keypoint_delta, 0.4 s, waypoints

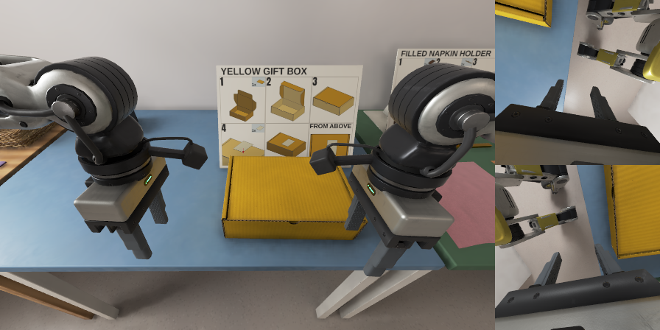R 172 286 135, 0 99 -15, 5 15 99, 64. L -149 285 152, -1 99 -15, -5 -15 -99, 52. Base. Head 3 43. Camera 438, 0 68 73, 100 0 0

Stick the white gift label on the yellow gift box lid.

R500501502499499499499499499 L500501502499499499499500499 B588503547 E500500
